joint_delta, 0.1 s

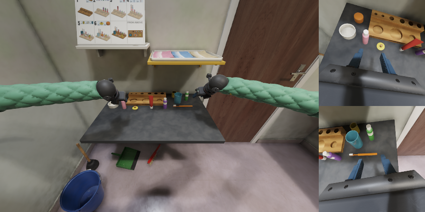R joints 91 62 -89 120 -123 62 55, 800 -271 142, 67 14 -73, 20 -98 -1, 51. L joints 102 60 -102 128 50 -70 -103, 744 250 139, 69 0 -72, -1 -100 0, 50. Torso joints 534. Base. Head 0 34. Camera 149 0 510, 82 0 -57, 0 -100 0

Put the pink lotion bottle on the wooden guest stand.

R479477500445481437459500 L481505491482454529503503 T504 B500500500
